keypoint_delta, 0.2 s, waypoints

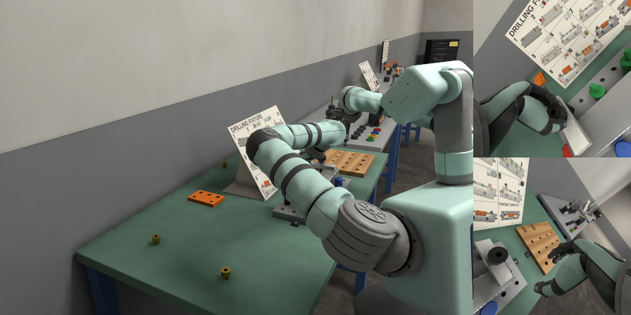R 390 398 1226, 0 100 0, 27 0 96, 49, tips 13 8 104, 21 70 105, 6 70 105. L 186 467 1034, 0 100 0, 86 0 -51, 27, tips 13 -18 104, 21 -57 105, 5 -58 105. Base. Camera 589, -1 34 94, 100 4 0

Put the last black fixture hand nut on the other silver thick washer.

R500500500498499495502499503t500501500i500500500m500500500 L501500500487500507511500492t500482495i498509498m500510497
